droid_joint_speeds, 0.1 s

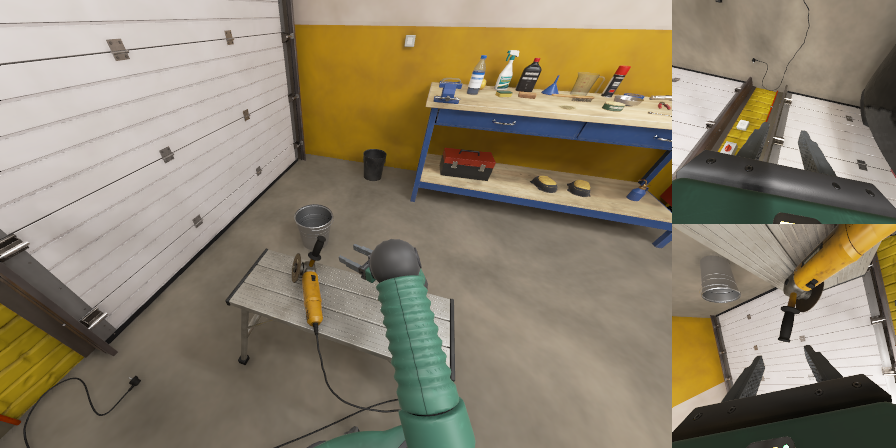R joints 15 59 -29 104 130 84 -149, 631 -383 713, 93 30 -21, -31 95 -1, 68. L joints 87 18 23 56 11 75 -26, 319 677 1082, 48 34 -81, -63 78 -5, 50. Torso joints 385. Base. Head -29 40. Camera 107 -40 1382, 67 -37 -65, -48 -88 0

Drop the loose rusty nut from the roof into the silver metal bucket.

[0.00, 0.00, 0.00, 0.00, 0.00, 0.00, 0.00, 0.39, 0.43, -0.06, -0.01, -0.34, 0.46, 0.03, -0.67, 0.54, 0.000, 0.000, 0.000, 0.00, 0.00, 0.00]
